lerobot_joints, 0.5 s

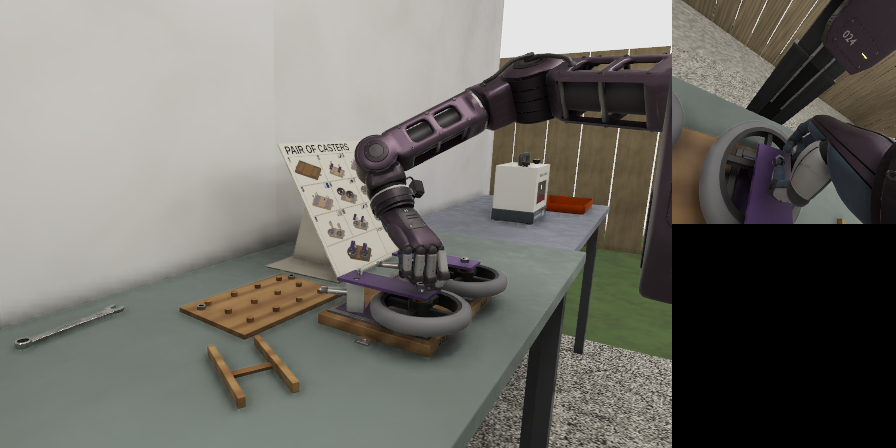R joints 99 21 -120 86 137 -81 -121, 413 -53 78, 0 0 -100, -99 17 0, 11, tips 15 23 90, 15 56 91, 5 37 62, -8 34 55, -18 33 50. Torso joints 642. Base. Camera 18 457 307, 73 -65 -21, -66 -75 1
{"j1.pos": 99.0, "j2.pos": 20.8, "j3.pos": -120.3, "j4.pos": 85.5, "j5.pos": 136.6, "j6.pos": -80.8, "j7.pos": -121.3, "grip.pos": 13, "thumb_x.pos": 14.6, "thumb_y.pos": 22.9, "thumb_z.pos": 90.2, "index_x.pos": 14.9, "index_y.pos": 55.8, "index_z.pos": 91.2, "middle_x.pos": 5.0, "middle_y.pos": 36.6, "middle_z.pos": 62.2, "ring_x.pos": -8.2, "ring_y.pos": 33.7, "ring_z.pos": 55.2, "little_x.pos": -18.1, "little_y.pos": 32.9, "little_z.pos": 49.7, "t1.pos": 642.1, "forward.pos": 0.0, "left.pos": 0.0, "turn_left.pos": 0.0}

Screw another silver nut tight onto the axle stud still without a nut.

{"j1.pos": 99.1, "j2.pos": 20.9, "j3.pos": -120.3, "j4.pos": 85.5, "j5.pos": 136.5, "j6.pos": -80.9, "j7.pos": -121.0, "grip.pos": 5, "thumb_x.pos": 14.6, "thumb_y.pos": 27.9, "thumb_z.pos": 90.2, "index_x.pos": 14.9, "index_y.pos": 51.8, "index_z.pos": 91.2, "middle_x.pos": 4.8, "middle_y.pos": 37.0, "middle_z.pos": 62.2, "ring_x.pos": -8.2, "ring_y.pos": 33.6, "ring_z.pos": 54.6, "little_x.pos": -17.7, "little_y.pos": 32.8, "little_z.pos": 49.3, "t1.pos": 642.1, "forward.pos": 0.1, "left.pos": -0.1, "turn_left.pos": 0.0}
